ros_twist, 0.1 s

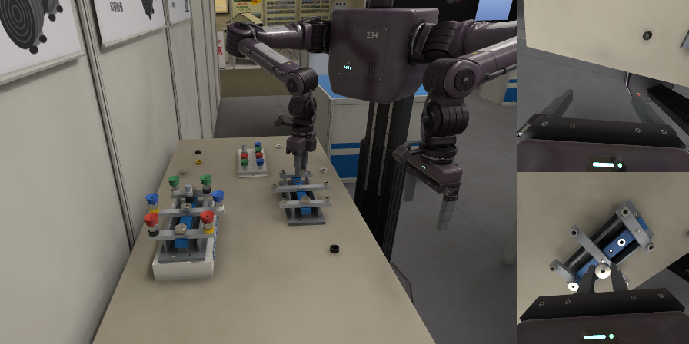R 358 -40 118, -1 0 -100, -98 -22 1, 27. L 436 383 190, 0 0 -100, -52 -86 0, 110. Base. Camera 1149 624 609, -61 -66 -44, -73 68 -2

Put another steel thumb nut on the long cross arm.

right_twist: {linear: {x: 0.001, y: 0.008, z: -0.028}, angular: {x: 0.00, y: 0.00, z: 0.00}}
right_gripper: {position: 0.001}
left_twist: {linear: {x: 0.000, y: 0.000, z: 0.000}, angular: {x: 0.00, y: 0.00, z: 0.00}}
left_gripper: {position: 0.110}
cmd_vel: {linear: {x: 0.000, y: 0.000}, angular: {z: 0.00}}
